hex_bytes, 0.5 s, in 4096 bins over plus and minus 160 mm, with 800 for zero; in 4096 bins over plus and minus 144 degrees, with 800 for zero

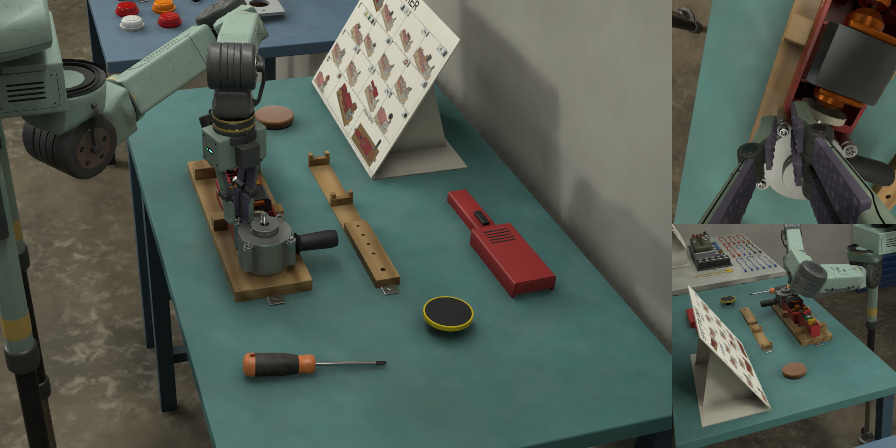R -131 871 1354, 0 100 0, 80 0 60, 12. Base. Camera 974, 2 55 83, 100 -3 0

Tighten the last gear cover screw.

7DB7C68007FC8004BCE05800800800
